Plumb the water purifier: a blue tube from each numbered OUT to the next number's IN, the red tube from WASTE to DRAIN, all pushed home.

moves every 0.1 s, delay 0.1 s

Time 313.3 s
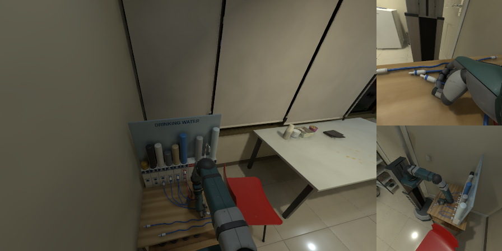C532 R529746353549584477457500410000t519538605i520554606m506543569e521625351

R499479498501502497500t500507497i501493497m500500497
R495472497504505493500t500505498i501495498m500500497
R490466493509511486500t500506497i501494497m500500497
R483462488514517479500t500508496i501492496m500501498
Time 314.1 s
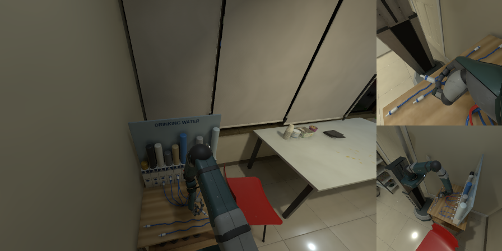C532 R519720345571567477438544435000t518538606i519554607m507544563e511594343

R459487484523531482500
R455497486523533485500
R454500488523535488500
R454500491522537492500
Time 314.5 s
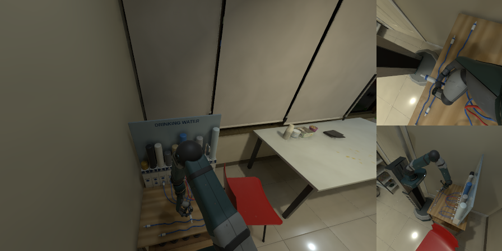C532 R500713337575556464437576486000t518538606i519554607m506545562e499582332

R454499495521538495500
R454499499519539497500
R455500502517540500500
R456500505516541502500
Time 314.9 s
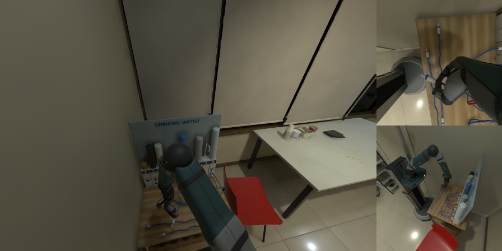C532 R479713333555564445452577542000t518538606i519554608m507545562e491578323

R457499508514541504500
R459499511512541506500
R460500514510542508500
R462500518509542509500
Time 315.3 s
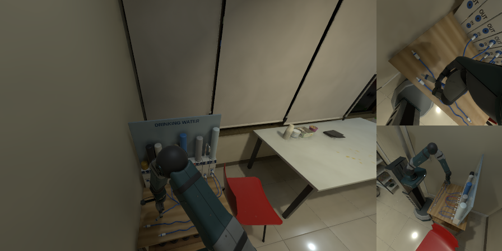C532 R458713336515577438486563576000t518538606i519554608m507545562e487576318

R465500521507541510500
R468501524505541512500
R470501527504541513500
R473501530502541514500
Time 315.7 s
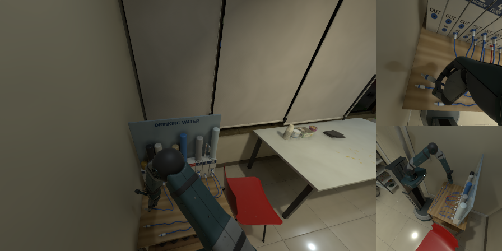C532 R441714345468582452526556579000t518538606i519553608m507545562e484578317

R477500534501541515500
R481503536500541516500
R484509537499540517500
R487515537498537517500
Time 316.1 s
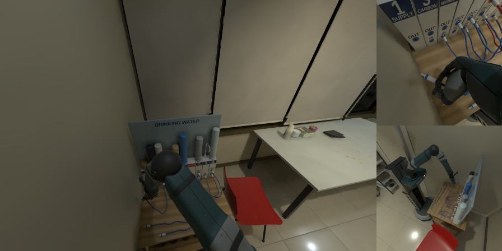C532 R429714360431571485555564554000t518538606i519553608m507545562e482583319

R491520534498533516500
R494520529497527513500
R496516524498521510500
R498511520499514507500
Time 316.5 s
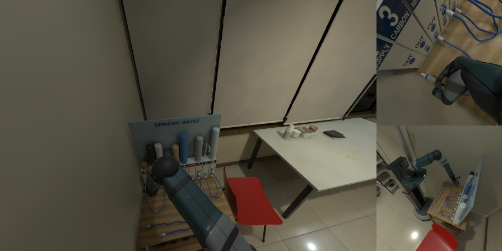C532 R423721376419554521558578523000t518538606i519553608m507545562e480594324

R499506516500508504500
R499502511t501511494i502490494
R500500505500501500500t500507497i501494497
R501500501
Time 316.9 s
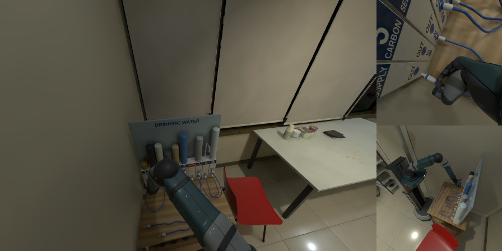C532 R422724383418549531555583514000t518538606i519554608m507545562e480600326

hold
Ri501493496
hold
hold
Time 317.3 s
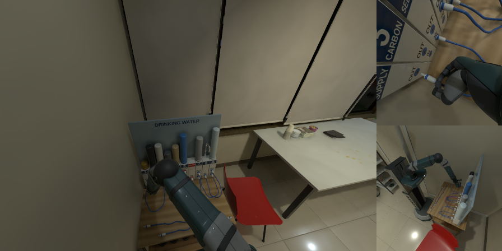C532 R422724384419549532555583514000t518538607i519554608m507545562e480600327

hold
R501499500
hold
hold
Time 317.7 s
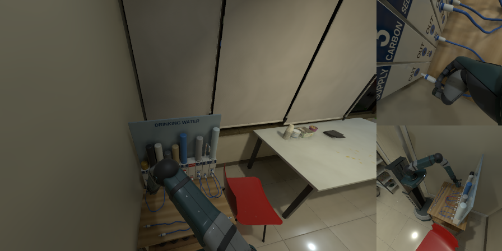C532 R422724384419549532555583514000t518538607i519554608m507545562e480600327

hold
R500500501500499499500
R500500503500498498500
R500499504500498498500
R500499504500497497500
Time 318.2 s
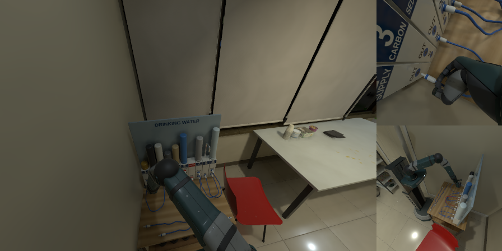C532 R422724384419550530556582515000t518538607i519554608m507545562e480600327

R500499504500497497500
R500499503500498498500
R500500503500499499500
R500500503
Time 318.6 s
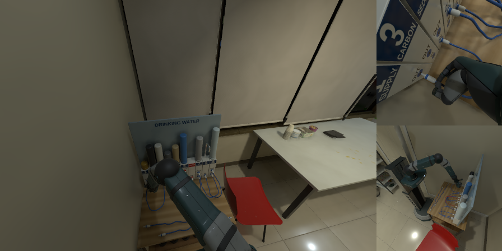C532 R422723386419553527558580517000t518538607i519554608m507545562e480600327

R500499504
R499499505
R499499505
R499499505
